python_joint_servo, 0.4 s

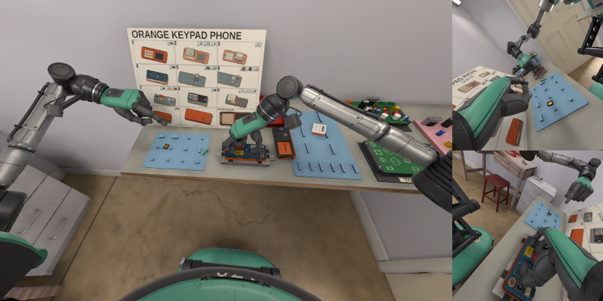R joints 69 35 -69 94 98 -74 -41, 429 -16 21, -18 -3 -98, -10 99 -1, 27, tips 17 18 107, 16 76 108, 6 45 63, -10 42 56, -22 42 51. L joints 38 49 -14 80 112 -95 -79, 483 279 72, 2 -41 -91, 1 91 -41, 0, tips 33 -78 95, 29 -110 122, 6 -40 64, -9 -38 59, -22 -38 55. Torso joints 242. Base. Head 5 46. Camera 133 7 431, 59 6 -80, 8 -100 -1
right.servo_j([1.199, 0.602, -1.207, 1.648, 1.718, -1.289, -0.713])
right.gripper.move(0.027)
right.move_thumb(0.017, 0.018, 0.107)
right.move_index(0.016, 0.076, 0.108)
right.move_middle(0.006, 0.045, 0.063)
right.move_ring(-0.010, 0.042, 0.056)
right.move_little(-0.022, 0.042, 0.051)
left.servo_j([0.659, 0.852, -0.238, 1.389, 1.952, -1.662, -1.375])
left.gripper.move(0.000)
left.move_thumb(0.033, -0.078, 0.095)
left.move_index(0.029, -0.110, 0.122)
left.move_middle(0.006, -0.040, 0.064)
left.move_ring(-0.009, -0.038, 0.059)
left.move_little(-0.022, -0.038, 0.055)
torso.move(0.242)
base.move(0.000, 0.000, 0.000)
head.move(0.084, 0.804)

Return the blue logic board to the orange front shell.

right.servo_j([1.195, 0.600, -1.210, 1.651, 1.713, -1.283, -0.709])
right.gripper.move(0.012)
right.move_thumb(0.016, 0.022, 0.106)
right.move_index(0.017, 0.069, 0.106)
right.move_middle(0.006, 0.044, 0.063)
right.move_little(-0.021, 0.042, 0.051)
